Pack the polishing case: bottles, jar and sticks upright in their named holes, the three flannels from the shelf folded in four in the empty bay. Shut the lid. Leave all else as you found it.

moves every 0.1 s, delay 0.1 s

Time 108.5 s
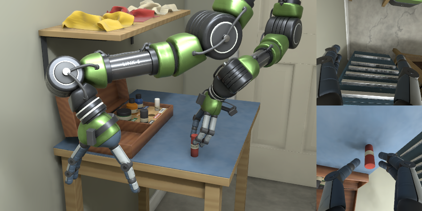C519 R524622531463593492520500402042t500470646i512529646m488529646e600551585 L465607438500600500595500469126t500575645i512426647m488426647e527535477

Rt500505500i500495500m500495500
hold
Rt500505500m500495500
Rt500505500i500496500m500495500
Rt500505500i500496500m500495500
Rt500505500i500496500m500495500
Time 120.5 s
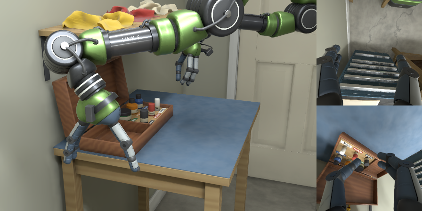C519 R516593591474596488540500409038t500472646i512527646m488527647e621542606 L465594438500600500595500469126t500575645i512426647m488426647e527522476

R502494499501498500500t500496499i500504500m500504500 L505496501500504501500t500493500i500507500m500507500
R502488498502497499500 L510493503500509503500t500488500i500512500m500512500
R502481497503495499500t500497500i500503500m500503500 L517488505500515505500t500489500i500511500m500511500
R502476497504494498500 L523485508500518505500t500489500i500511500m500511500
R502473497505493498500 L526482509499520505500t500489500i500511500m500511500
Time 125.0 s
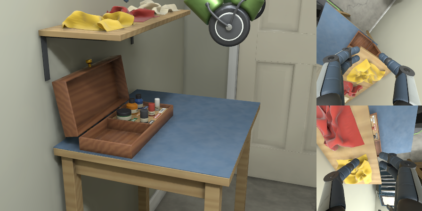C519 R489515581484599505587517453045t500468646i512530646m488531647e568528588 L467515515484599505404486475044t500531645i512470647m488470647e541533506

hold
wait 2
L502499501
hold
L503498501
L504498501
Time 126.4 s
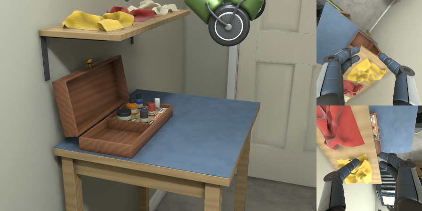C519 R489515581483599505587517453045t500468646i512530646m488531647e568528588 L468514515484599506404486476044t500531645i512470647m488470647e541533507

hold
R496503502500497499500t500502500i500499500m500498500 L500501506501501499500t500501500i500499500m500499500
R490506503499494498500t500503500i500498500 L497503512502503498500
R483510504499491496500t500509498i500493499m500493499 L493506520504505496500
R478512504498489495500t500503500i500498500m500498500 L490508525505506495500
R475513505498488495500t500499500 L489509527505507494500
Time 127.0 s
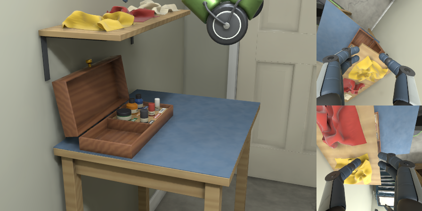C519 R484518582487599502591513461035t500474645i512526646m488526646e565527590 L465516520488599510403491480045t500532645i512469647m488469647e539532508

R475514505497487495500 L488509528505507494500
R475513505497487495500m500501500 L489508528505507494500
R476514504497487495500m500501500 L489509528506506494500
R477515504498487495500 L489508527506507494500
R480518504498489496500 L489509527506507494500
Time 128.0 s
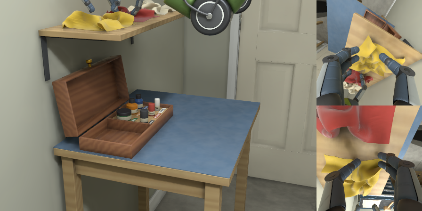C519 R468535583500600496599500486039t500471645i512527646m488528646e560524594 L455527543508597524400509498046t500532645i512469647m488469647e532528512

R499508482 L502525509
R499502481 L502521506
R499500484 L502516504500500500500
R499500490 L502510502
hold
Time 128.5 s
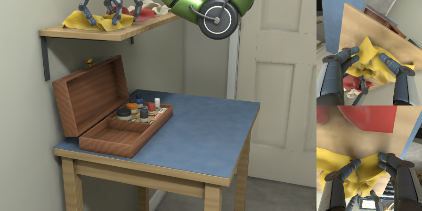C519 R467537576499600496599500486039t500471645i512528646m488528646e560523591 L456536545508597525400509498046t500532645i512469647m488469647e537530512

hold
hold
hold
hold
hold
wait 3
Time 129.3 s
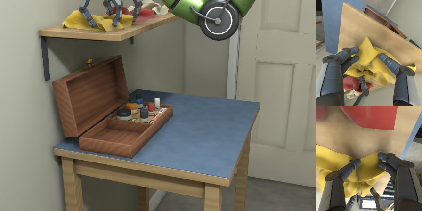C519 R467537576499600496599500486039t500471645i512528646m488528646e560523591 L456537545508597525400509498046t500532645i512469647m488469647e537530512

R502500500
R502502500
R502503500
R502503501
R502503501
hold
R502502501
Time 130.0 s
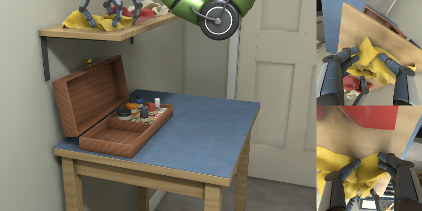C519 R467538575499600496599500486039t500471645i512527646m488528646e560524591 L456536545508597525400509498046t500532645i512469647m488469647e537530512

hold
R501502501i500501501
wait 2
Ri500501501
Rt500503500i500498500m500497500
Rt500504500i500496500m500495500
R502501501t500504500
Rt500504500i500496500m500495500
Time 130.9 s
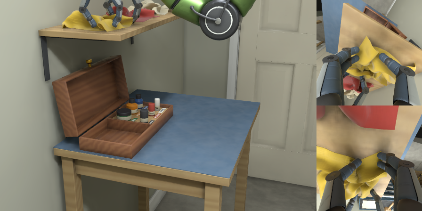C519 R467539576499600496599500486033t500474645i512526646m488524646e560523591 L456536545508597525400509498046t500532645i512469647m488469647e537530512

Rt500504500i500496500m500495500
Rt500504500i500496500m500495500
Rt500504500m500495500
Rt500504500i500497500m500495500
Rt500504500i500497501m500495500
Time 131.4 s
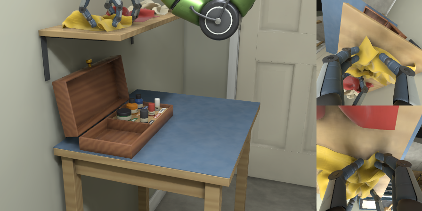C519 R467539576499600496599500486022t500480645i512521646m488517647e560524591 L456536545508597525400509498046t500532645i512469647m488469647e537530512

Rt500504500i500497501m500495500
Rt500504501i500496501m500495500
Rt500504500i500496500m500495500
Rt500505500i500495500m500495500
Rt500505500i500495500m500495500
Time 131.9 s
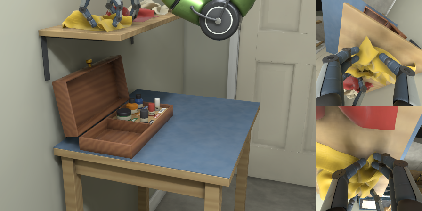C519 R467538576499600496599500486010t500486645i512515646m488510647e560523591 L456536545508597525400509498046t500532645i512469647m488469647e537530512

Rt500505500i500496500m500495500
Rt500505500i500496500m500495500
Rt500505500i500496500m500494500
R502501500t500505500i500495500m500494499
Rt500501499i500495500m500493499
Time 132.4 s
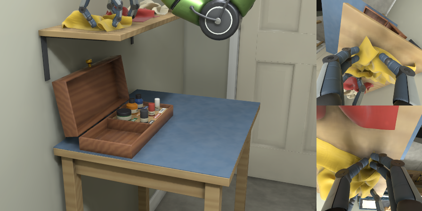C519 R467538576499600496599501486001t500490646i512510647m488506648e560523591 L456536545508597525400509498046t500532645i512469647m488469647e537530512

R502501500t500501499i500494500m500497499
Ri500494500
Ri500494499
Ri500493499
Rt500511495i500492496m500490496
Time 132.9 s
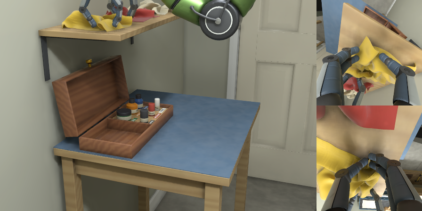C519 R467538575499600496599501486000t500489646i512505647m488505648e560523591 L456536545508597525400509498046t500532645i512469647m488469647e537530512

Rt500521489i500485492m500482491
Rt500529482i500479487m500476486
Rt500526484i500483490
hold
R502500501
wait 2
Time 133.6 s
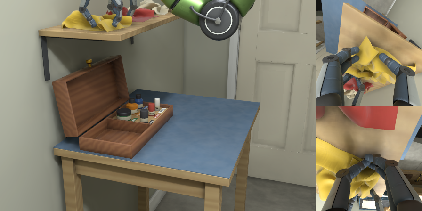C519 R467539575499600496599500486000t500495643i512498644m488503647e560524591 L456536545508597525400509498046t500532645i512469647m488469647e537530512

L501501500t500495500i500505500m500505500
L501502501
Lt500495500i500505500m500505500
Lt500495500i500505500m500505500
Lt500495500i500505500m500505500
Lt500495500i500505500m500505500
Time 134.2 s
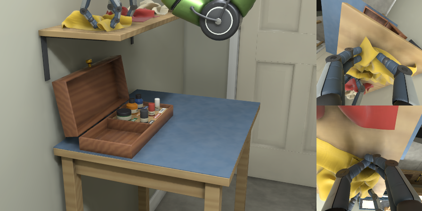C519 R467539575499600496599500486000t500495643i512498644m488503647e560524591 L456537545508597525400509498031t500524645i512477647m488477647e537530512

Lt500495500i500505500m500505500
Lt500495500i500505500m500505500
Lt500495500i500505500m500505500
Lt500495500i500505500m500505500
Lt500495500i500505500m500505500
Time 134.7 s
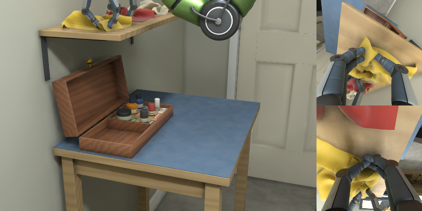C519 R467539575499600496599500486000t500495643i512498644m488503647e560524591 L456537545508597525400509498016t500517645i512484647m488484647e537530512

Lt500495500i500505500m500505500
Lt500495500i500505500m500505500
Lt500495500i500505500m500505500
Lt500495500i500506500m500506500
Lt500495500i500506500m500506500
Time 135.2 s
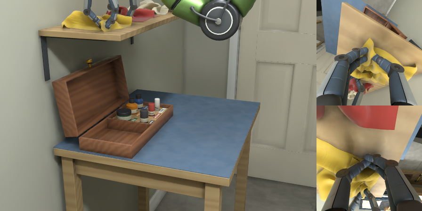C519 R467539575499600496599500486000t500495643i512498644m488503647e560524591 L456537545508597525400509498001t500509645i512491647m488491647e537530512

Lt500495500i500506500m500506500
Lt500494499i500506499m500507499
Lt500497499i500505499m500505499
Lt500489495i500510496m500510496
Lt500479488i500518491m500518491
Lt500470481i500525486m500525486
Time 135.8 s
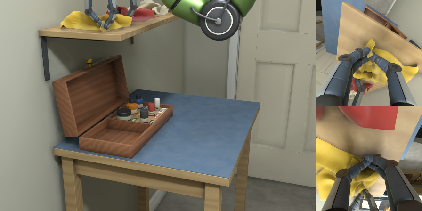C519 R467539575499600496599500486000t500495643i512498644m488503647e560524591 L456537545508597525400509498000t500507646i512494648m488495648e537530512

Li500524486
Lm500523487
Lt500473483
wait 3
R502498501 L501497499
R502495501 L501495498
R503492501 L500492496
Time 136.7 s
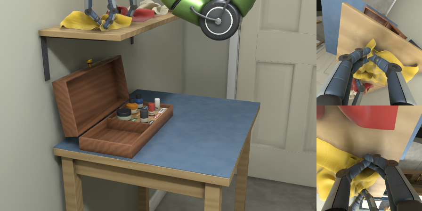C519 R468538576499600496599500486000t500495643i512498644m488503647e560524591 L456537545508597525400509498000t500506645i512495647m488496647e537530512

R503490501 L500490495
R504489501 L500489495
R504489502500499500500 L500490496
R504491502 L500491497
R503493502 L501493498
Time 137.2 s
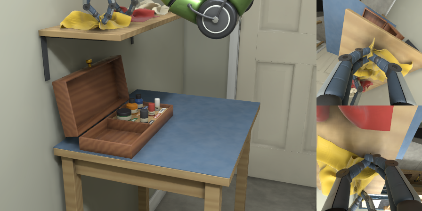C519 R468534576499600496599500486000t500495643i512498644m488503647e559523591 L455533543508597525400509498000t500506645i512495647m488496647e535529511

L501495499
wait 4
R501499500
hold
hold
hold
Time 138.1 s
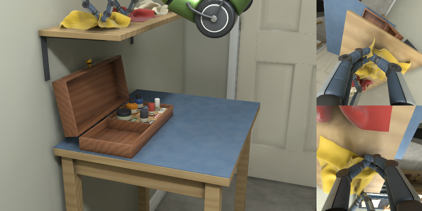C519 R468533576499600496599500486000t500495643i512498644m488503647e559523591 L455532543508597525400509498000t500506645i512495647m488496647e534529511

R507493502500502502500 L506493497499500502500
R512486504500505503500 L511487494498499503500
R519479505500508504500 L518480490497499505500
R524476506500510504500 L524477488496499506500
R530479504500511504500 L529480486495499506500
R534484501499511504500t500523486 L534486486495499505500
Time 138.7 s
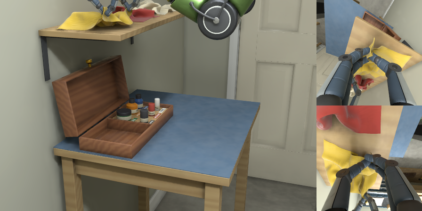C519 R474527578494600497597505477000t500495643i512498644m488503647e563525591 L460525539502598521400503496000t500506645i512495647m488496647e538531511

R537492497499510503500 L536493486496499504500
R537498494498508501500 L537499487497499502500
R538503493498507500500 L538503488497498501500
R537504492498507500500 L537504488
R535505493499507501500 L535504489498499501500
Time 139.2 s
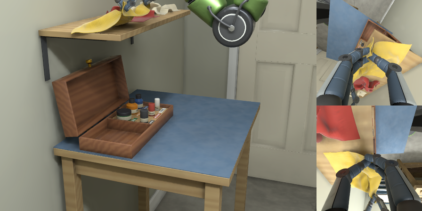C519 R490524576490599495593508464000t500495643i512498644m488503647e573531590 L475524533497599516400498494000t500506645i512495647m488496647e549536509

R532504493499506500500 L532504490498499501500
R527504495499505500500 L527503492498499501500
R522502496499504500500 L522502494
R513501498 L513501497
L507501499499500500500
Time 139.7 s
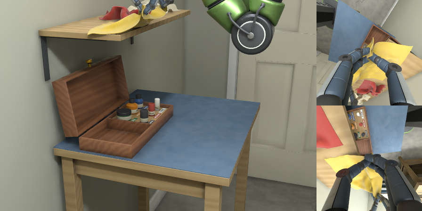C519 R501526573489599495590508456000t500495643i512498644m488503647e580534590 L487525529495599513400496493000t500506645i512495647m488496647e558539506

L502500500
hold
R502500500
hold
hold
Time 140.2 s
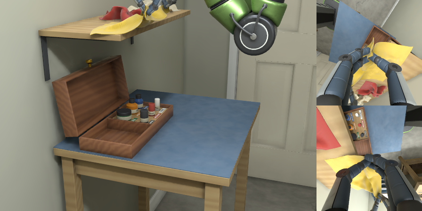C519 R502526573489599495589508456000t500495643i512498644m488503647e580534590 L488526529495599513400496493000t500506645i512495647m488496647e558539506

hold
hold
hold
hold
R506502500 L506504500
R512506500500500499500 L512509500499500499500
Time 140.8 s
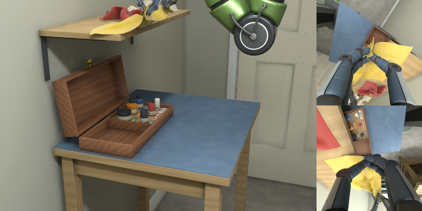C519 R502527573489599495589508456000t500495643i512498644m488503647e581535590 L488526529495599513400496493000t500506645i512495647m488496647e559539506

R518511500499500498500 L518515499498500499500
R523514500499500497500 L522519499498500498500
R525516500 L524522499498500498500
R525517500500500497500 L524523499498500498500
R525517500500500497500 L524523499498500498500
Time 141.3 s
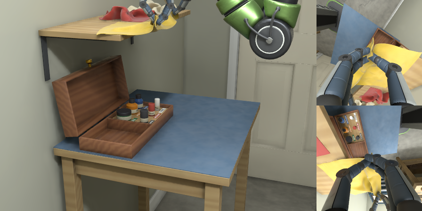C519 R511533573492600494590504456000t500495643i512498644m488503647e589538593 L497534528498599510400499493000t500506645i512495647m488496647e571541502

R525517500500500497500 L524523499497500498500
R525518500499500497500 L524523499497500498500
R525518500 L524523499
R524518500500500498500 L524523499498501498500
R524518500500499498500 L524523498
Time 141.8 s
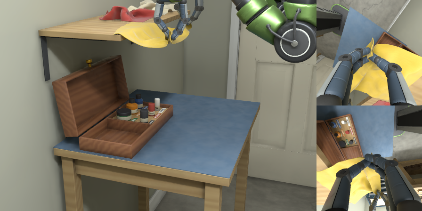C519 R521541573496600494590501456000t500495643i512498644m488503647e600540597 L506545528501600506400501493000t500506645i512495647m488496647e585542496

R524518499 L524523498499502499500
R524519499 L523523498499503499500
R523519499500500499500 L523523499499503500500
R523520499 L523524498500503500500
R522520499 L524524498500504500500
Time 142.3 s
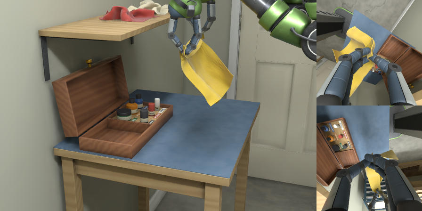C519 R531549573498600494590499457000t500495643i512498644m488503647e611542602 L516555527502600505400502497000t500506645i512495647m488496647e599539488

R523520498501500500500 L524524498500504500500
R523520498 L523523498500504501500
R522520498 L523523498501504501500
R521519499 L522522498501504500500
R519517499 L520520499500503500500
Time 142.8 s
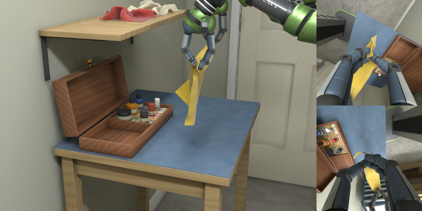C519 R540558572498600495590500457000t500495643i512498644m488503647e622541609 L526565526502600505400502503000t500506645i512495647m488496647e612534478

R516514499 L516516499500502500500
R512511500 L513513499500502500500
R507507500 L508508499
hold
hold
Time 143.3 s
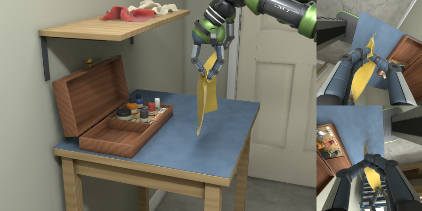C519 R545562572498600495590500457000t500495643i512498644m488503647e627541612 L531570526502600505400502505000t500506645i512495647m488496647e616531473

hold
hold
hold
L500500500
R500500499 L499500500
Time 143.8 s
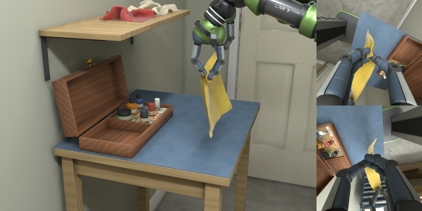C519 R545563572498600494590499457000t500495643i512498644m488503647e627541612 L531571526502600505400502505000t500506645i512495647m488496647e616531473

hold
hold
hold
hold
hold
